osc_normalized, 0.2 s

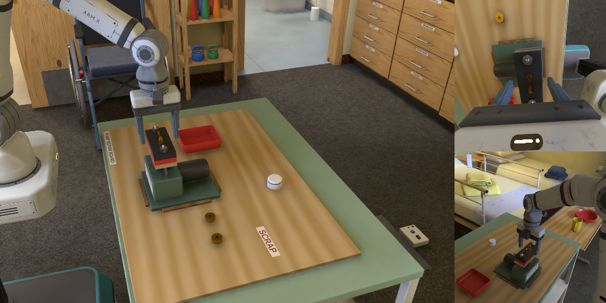R 463 -191 175, 0 0 -100, -100 -4 0, 72. Base. Camera 367 -1162 746, 23 81 -54, 96 -27 0

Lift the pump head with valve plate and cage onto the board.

[-0.002, 0.003, -0.089, 0.000, 0.000, 0.000, -0.31, 0.000, 0.000, 0.000]
